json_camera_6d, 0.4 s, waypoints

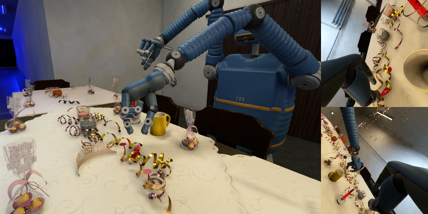R -97 -270 1123, -40 90 -18, -16 -26 -95, 18, tips 26 44 198, 28 106 200, 11 70 120, -19 65 106. L -87 79 672, -2 96 -30, 100 2 0, 12, tips 26 -48 198, 28 -102 200, 11 -70 120, -18 -65 107. Camera 340, 0 -97 -25
{"right": {"position": [-0.097, -0.270, 1.123], "rotation": [0.901, 0.356, -0.250, -0.161, -0.260, -0.952], "gripper": 0.018, "thumb": [0.026, 0.044, 0.198], "index": [0.028, 0.106, 0.200], "middle": [0.011, 0.070, 0.120], "ring": [-0.019, 0.065, 0.106]}, "left": {"position": [-0.087, 0.079, 0.672], "rotation": [-0.005, 0.295, 0.955, 1.000, 0.021, -0.001], "gripper": 0.012, "thumb": [0.026, -0.048, 0.198], "index": [0.028, -0.102, 0.200], "middle": [0.011, -0.070, 0.120], "ring": [-0.018, -0.065, 0.107]}}

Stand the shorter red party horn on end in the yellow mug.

{"right": {"position": [-0.097, -0.270, 1.123], "rotation": [0.901, 0.356, -0.250, -0.161, -0.260, -0.952], "gripper": 0.018, "thumb": [0.026, 0.044, 0.198], "index": [0.028, 0.106, 0.200], "middle": [0.011, 0.070, 0.120], "ring": [-0.018, 0.065, 0.106]}, "left": {"position": [-0.087, 0.144, 0.684], "rotation": [-0.012, 0.296, 0.955, 1.000, 0.018, 0.007], "gripper": 0.012, "thumb": [0.026, -0.048, 0.198], "index": [0.029, -0.101, 0.199], "middle": [0.011, -0.070, 0.120], "ring": [-0.018, -0.065, 0.107]}}
